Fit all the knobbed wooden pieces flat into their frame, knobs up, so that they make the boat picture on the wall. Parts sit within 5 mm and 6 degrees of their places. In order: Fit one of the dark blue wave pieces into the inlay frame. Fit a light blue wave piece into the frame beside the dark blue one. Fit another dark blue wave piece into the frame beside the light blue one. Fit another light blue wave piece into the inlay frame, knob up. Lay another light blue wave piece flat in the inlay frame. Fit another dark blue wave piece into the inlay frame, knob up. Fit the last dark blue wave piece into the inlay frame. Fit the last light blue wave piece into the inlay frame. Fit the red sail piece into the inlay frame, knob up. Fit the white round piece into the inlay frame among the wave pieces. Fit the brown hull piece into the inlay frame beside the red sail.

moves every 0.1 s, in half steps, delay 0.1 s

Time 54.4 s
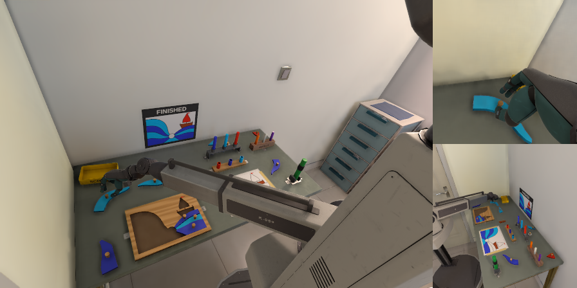C538 R411697398467591474410478536029t515525622i524569623m506569623r491531578l482532570e477654393

R490528505t500505500i500493499m500495500
R494524503t500505500m500495500
R498516504t500505500m500495500
R500508502t500505500i500497499m500495500
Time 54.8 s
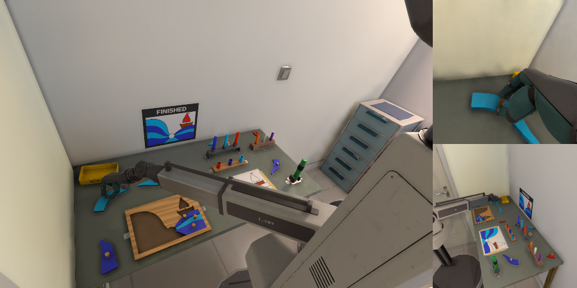C538 R409703399467591474410478536015t515530622i524559622m506563623r491531578l482532570e474659394

R502504502t500505500i500495499m500495500
Rt500505500m500495500
R502502502t500501500i499503501m500498500
Rt500506497i499500500m500498498r500499498l501500500
